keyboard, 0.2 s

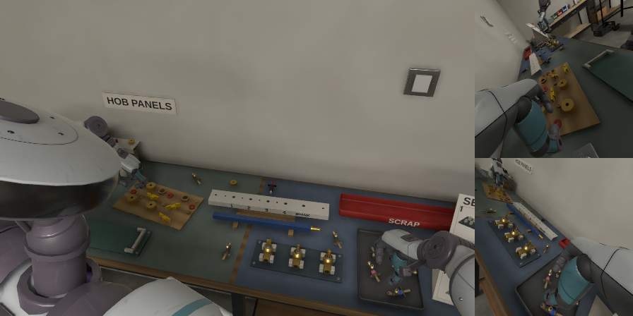R 371 857 656, -8 99 9, -19 -11 98, 28, tips 21 24 153, 22 91 155, 9 54 93. L -421 920 1090, 0 100 0, -97 0 25, 16, tips 24 -33 133, 26 -84 135, 9 -54 92. Base. Camera 954, -2 59 81, 100 3 0

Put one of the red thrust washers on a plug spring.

R> x1 L> d1 f4 w1 x1
